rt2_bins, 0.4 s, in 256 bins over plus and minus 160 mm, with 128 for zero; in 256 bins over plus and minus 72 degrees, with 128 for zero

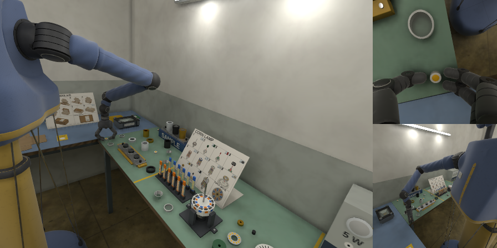R 597 -261 3, 0 -1 -100, -28 96 -1, 34, tips 0 -29 159, 15 27 160, -15 27 160. Base. Camera -833 -720 730, 93 -12 -36, -9 -99 10

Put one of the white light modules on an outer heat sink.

0 128 128 128 128 128 128 219 128 133 128 128 122 128 128 122 128 128 128 128
